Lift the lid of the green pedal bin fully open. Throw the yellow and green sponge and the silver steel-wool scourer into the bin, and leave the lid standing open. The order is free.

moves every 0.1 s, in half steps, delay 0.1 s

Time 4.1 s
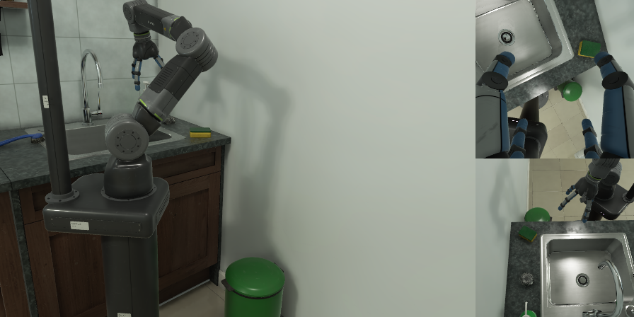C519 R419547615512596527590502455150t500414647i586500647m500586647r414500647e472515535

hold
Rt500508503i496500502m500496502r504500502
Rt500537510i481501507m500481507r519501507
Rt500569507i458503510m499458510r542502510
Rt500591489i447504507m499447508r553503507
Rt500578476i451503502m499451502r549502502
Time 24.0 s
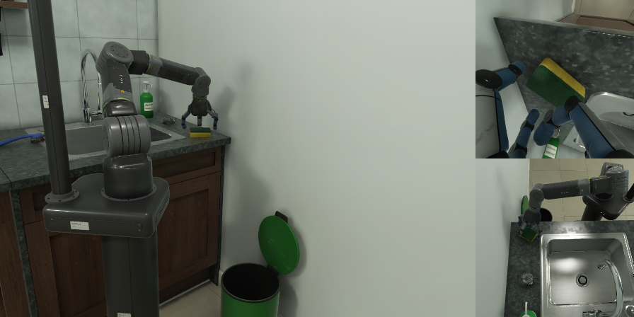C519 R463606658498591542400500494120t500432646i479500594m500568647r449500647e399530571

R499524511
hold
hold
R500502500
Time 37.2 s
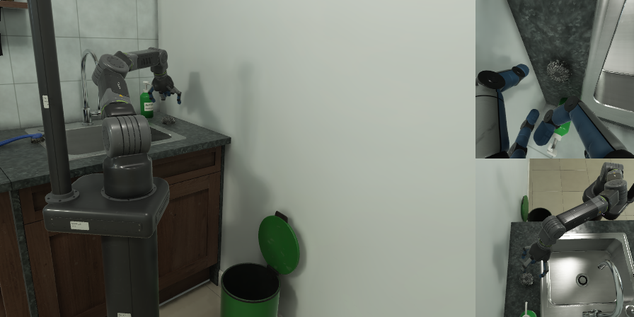C519 R418584695506586551401500510109t500437647i479500594m500563646r449500647e393539574

R499512506
R497532517
R497558530500498500500
R496584541
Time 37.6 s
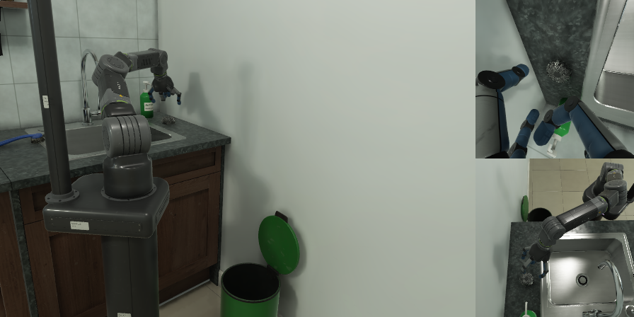C519 R418587697505586552401500510109t500437647i479500594m500563646r449500647e394542576

R495590545
R495586543
R498568536
R498554529
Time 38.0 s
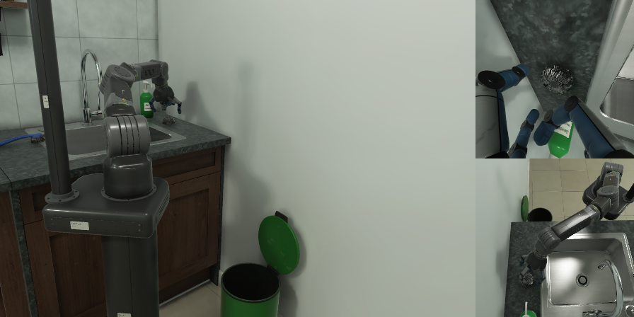C519 R417599703505586551400500510109t500437647i479500594m500563646r449500647e397549581

R500542525
R502538522
R502530517
hold
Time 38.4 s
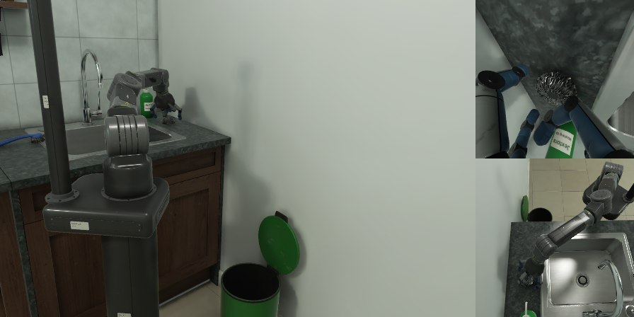C519 R417608708505586551400500510109t500437647i479500594m500563646r449500647e403558585

hold
hold
hold
Rt500521500m500486500
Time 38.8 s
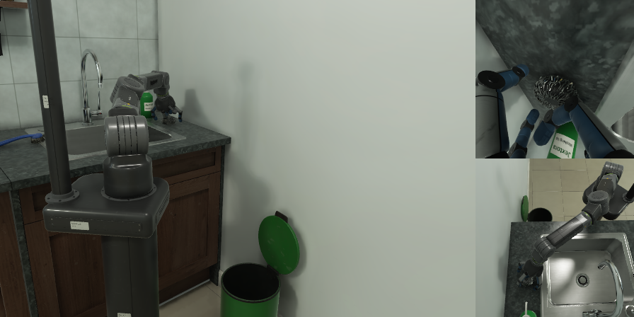C519 R417610709505586552400500509109t500437647i479500594m500563646r449500647e403558585

Rm500494503
Rm500495503
Rt500506499m500495502
Rm500495502
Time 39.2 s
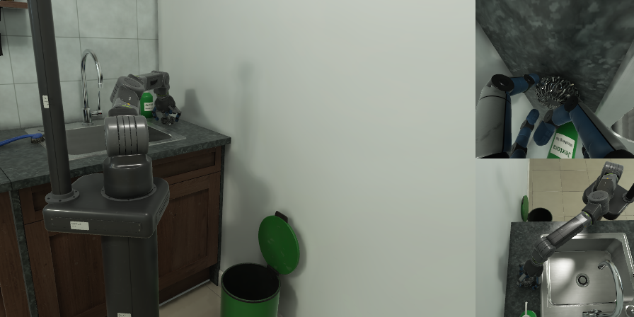C519 R417610709505586552400500509081t500458647i479500594m500555649r449500647e403558585

Rm500495502
Rm500494502
Rm500493502
Rm500492501
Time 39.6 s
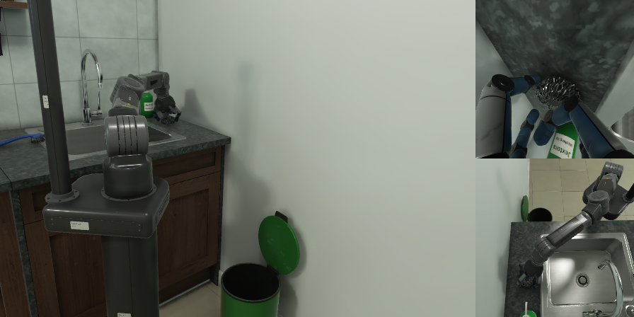C519 R417610709505586552400500509075t500459647i479500594m500549651r449500647e403558585

Rm500491500
Rm500490500
Rm500490500
Rt500502500m500490499
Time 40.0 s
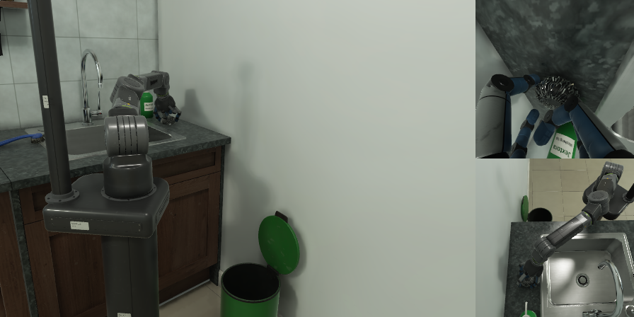C519 R417610709505586552400500509068t500457647i479500594m500541652r449500647e403558585

Rt500504500m500489499
R500488496t500506499
R500464488t500508499
R496432477t500509498
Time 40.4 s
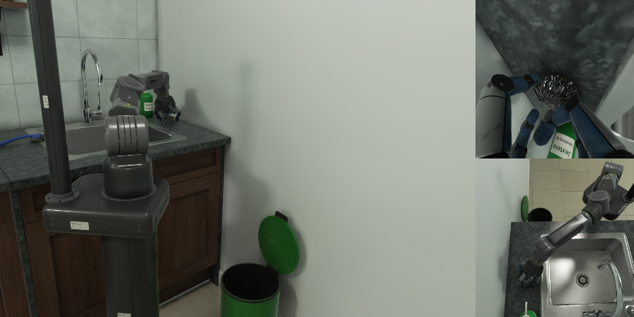C519 R417609708505586552400500510065t500457647i479500594m500538653r449500647e403558585

R496406466t500511497
R495398463
R498410467
R499436477
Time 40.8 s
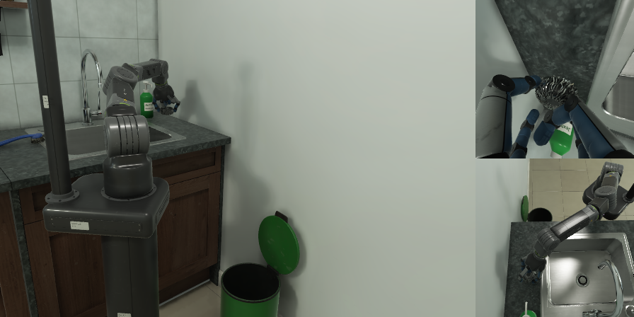C519 R417593703505585552400500509063t500461646i479500594m500539653r449500647e398547580

hold
R501486494
hold
hold
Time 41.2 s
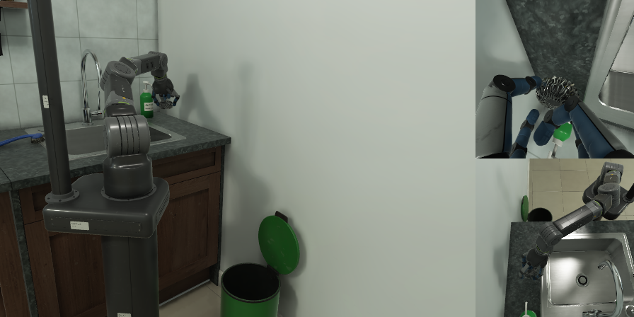C519 R417588701505585552400500509061t500462646i479500594m500539653r449500647e397545579

hold
R519498478
R542498453498502499500
R566496422496506500500
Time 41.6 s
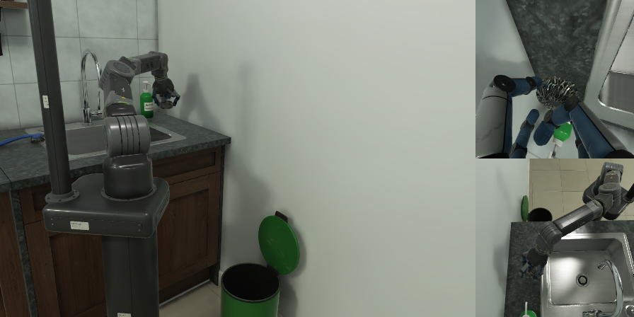C519 R418588699505586552400500510060t500463646i479500594m500539653r449500647e397544578

R583496404494508499500
R592496391494508499500
R595496386494508499500
R595496386494508499500
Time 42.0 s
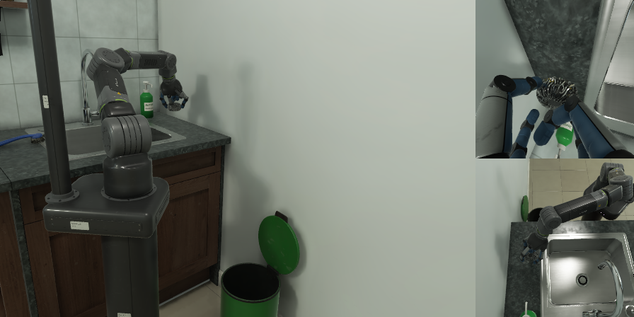C519 R431587684507587549401501513060t500463646i479500594m500539653r449500647e391534570

R597496387495508497500
R597498387493508496500
R597500387492508498500
R596502389494508499500
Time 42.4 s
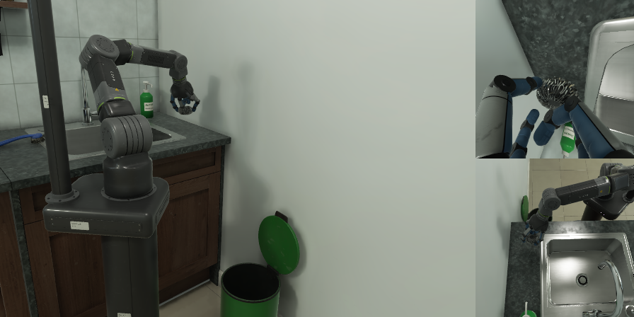C519 R447587665510588547402502518059t500463646i479500594m500538653r449500647e389524561

R594508388494508499500
R594514388495510497500
R594520388495510497500
R593528389495510497500
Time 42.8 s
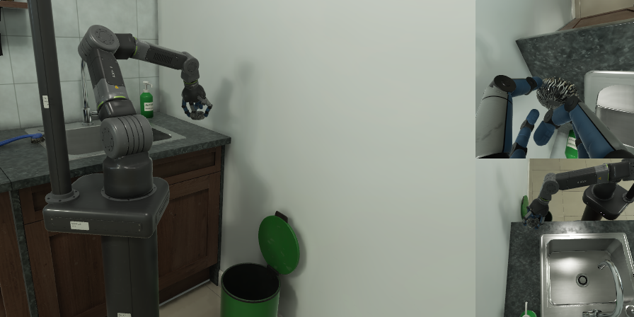C519 R463588646513589544403504522058t500463646i479500594m500538653r449500647e392516555

R592534391492508498500
R590544392492508498500
R589552394495508497500
R585560396495510497500
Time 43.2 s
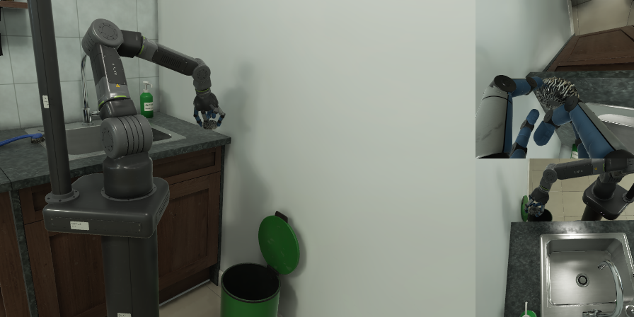C519 R480595625517590539404506527058t500463645i479500594m500538653r449500647e398511551

R583568400495510497500
R578578404495508497500
R574588408495508497500
R569596413495508497500
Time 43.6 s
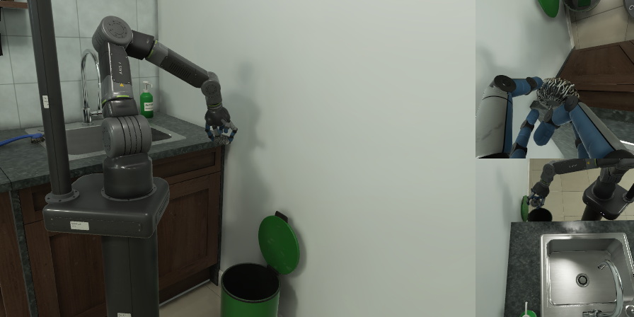C519 R492606611519591537405508531058t500464645i479500594m500537653r449500647e404509552

R564604417496508495500
R559610423497508496500
R554616427497508496500
R549622433497508498500
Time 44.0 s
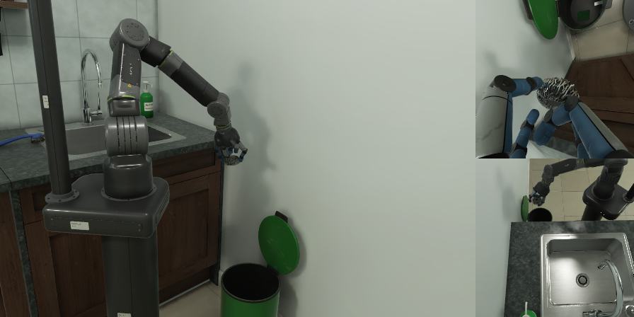C519 R502623597522591534407510535058t500464645i479500594m500537653r449500647e416510557

R544626437497506498500
R538632443497506498500e574576573
R536634447497506496500e566594578
R534636450497506496500e562610578
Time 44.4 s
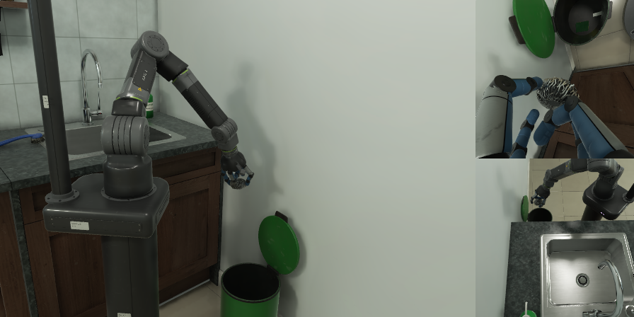C519 R509644587525592531408511538057t500464645i479500594m500537653r449500647e429519567

R534636450497506496500e559620571
R533636452497506496500
R533636452497506496500
R533636452
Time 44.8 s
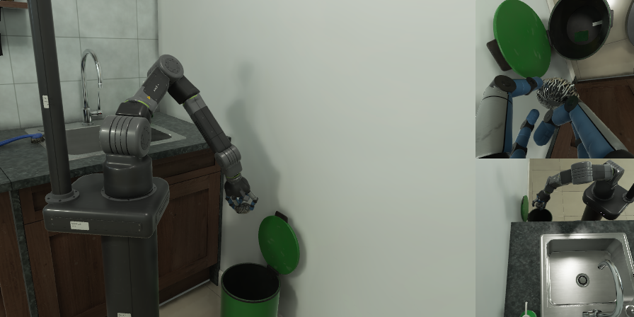C519 R516670578527592528410514542057t500464645i479500594m500537653r449500647e442543581

R532636454497504496500
R529638456497504496500e547640519
R527640460499506497500e540640511
R524642465499504497500
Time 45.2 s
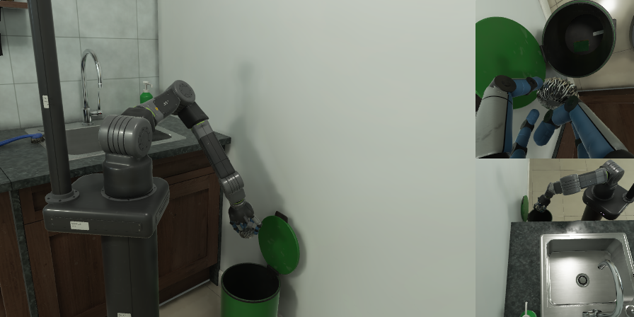C519 R521693571529592526411516543057t500464645i479500594m500537653r449500647e451566585

R521642470499504497500
R515644476
R512644479
R509646484499502497500
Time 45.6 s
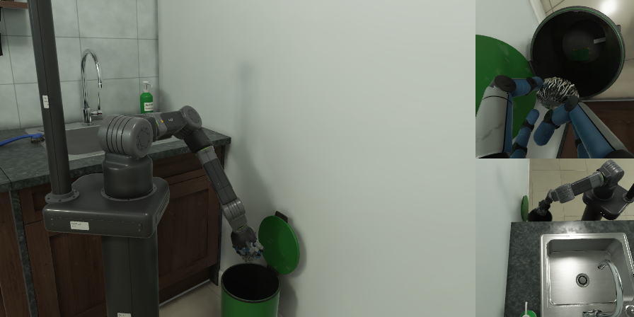C519 R524716566531592526412517545057t500464645i479500594m500537653r449500647e457587582

R506642490
R502624497
R501598498
R499562502
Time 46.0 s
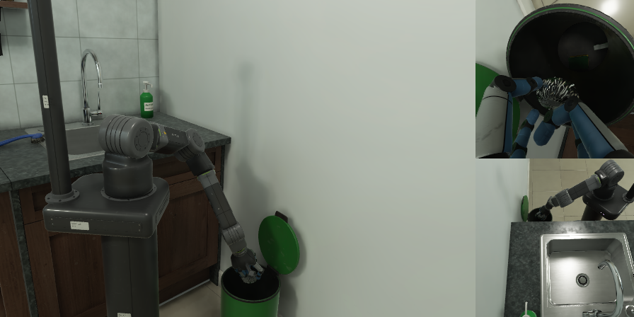C519 R525736565531592525413518545057t500464645i479500594m500537653r449500647e460602577

hold
hold
hold
hold
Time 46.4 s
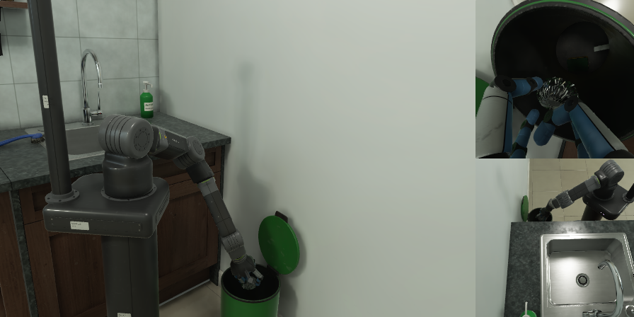C519 R525742565532591525413518545057t500464645i479500594m500537653r449500647e460608574

Rt500488500m500511500
Rt500479502m500515501
Rt500479501
Rt500479499m500509499
Rt500486499m500506498
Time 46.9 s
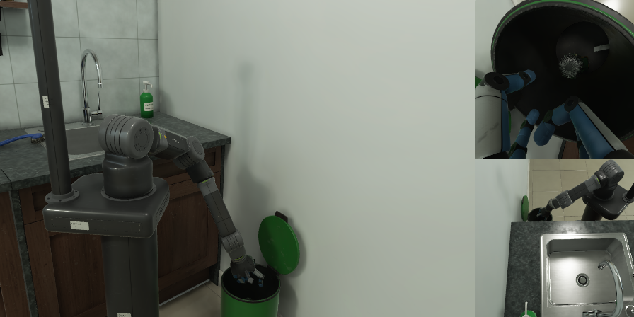C519 R525742565532591525413518545087t500446647i479500594m500549654r449500647e460608574

Rt500492500m500506498
Rm500505498
Rm500505498
Rm500505498
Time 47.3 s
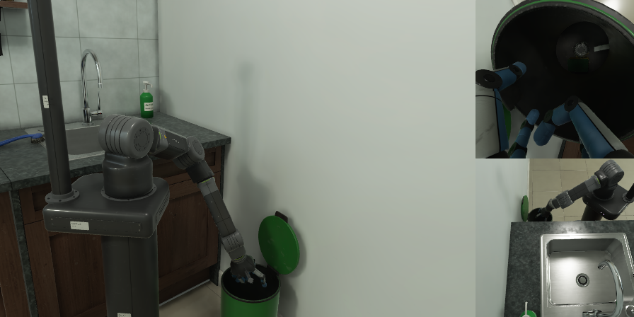C519 R525742565532591525413518545106t500433646i479500594m500555651r449500647e460608574

Rm500505497
Rm500505497
Rm500506497
Rm500506498
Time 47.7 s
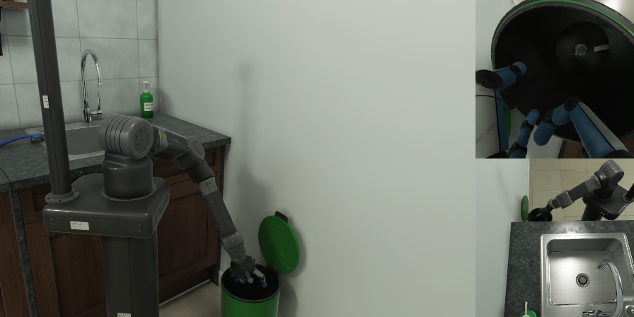C519 R525742565532591525413518545111t500433646i479500594m500560648r449500647e460608574

hold
R500486500
R500460500
R498426499
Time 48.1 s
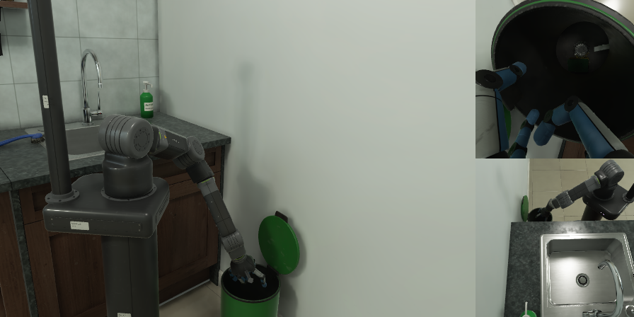C519 R525741565532591525413518545117t500433646i479500594m500566647r449500647e460607575

R497398498
R491378495
R484370491e477396538
R478368486e471396532
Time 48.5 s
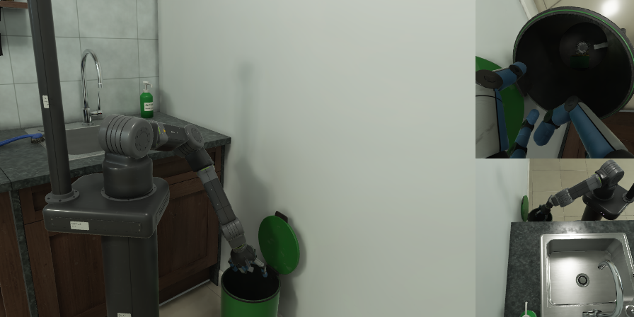C519 R524724565532591525413518545117t500433646i479500594m500566646r449500647e457592581

R472370484e468396525
R468372480e466396520
R462376477e464396515
R462388479e466404508
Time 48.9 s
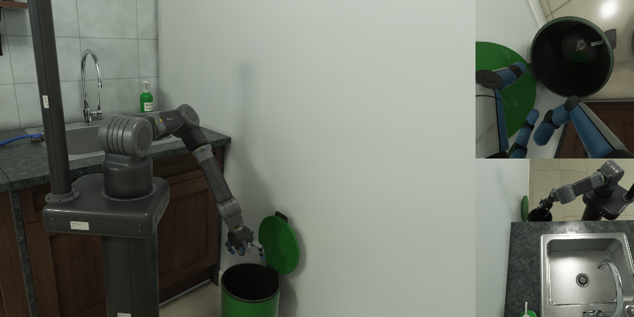C519 R519702562532591525413518545117t500433646i479500594m500566646r449500647e451575585

R467408482e470420504
R476436486e479444500
R486466492e489470499
Re497488498
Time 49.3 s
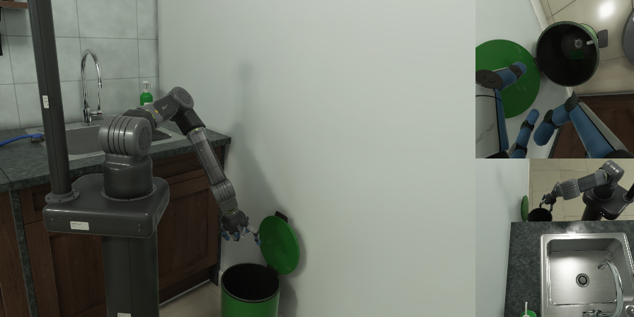C519 R515688559532591525413518545117t500433646i479500594m500566646r449500647e447565586

hold
hold
hold
hold
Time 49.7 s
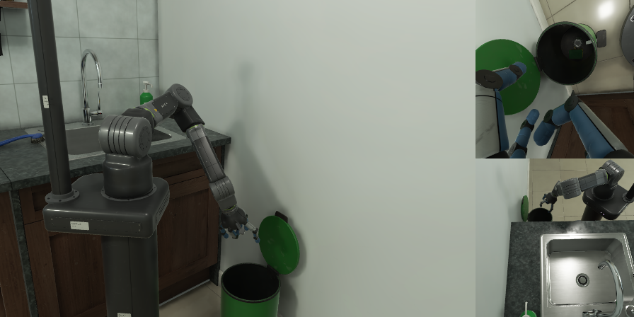C519 R514687559532591525413518545117t500433646i479500594m500566646r449500647e447563586

hold
hold
hold
hold
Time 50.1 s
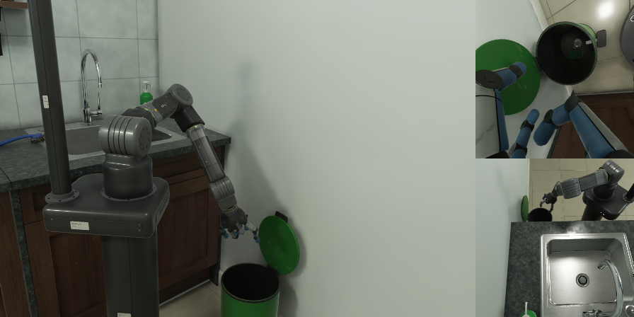C519 R514687559532591525413518545117t500433646i479500594m500566646r449500647e447563586

hold
hold
hold
hold
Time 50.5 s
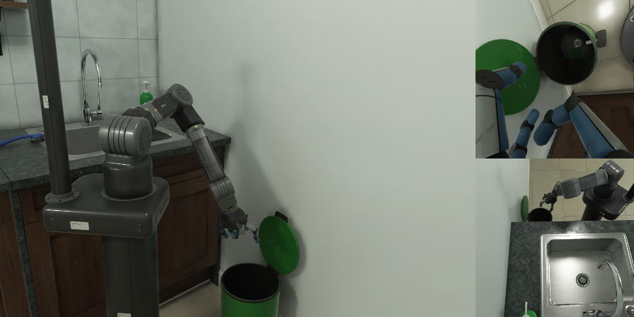C519 R514687559532591525413518545117t500433646i479500594m500566646r449500647e447563586

done
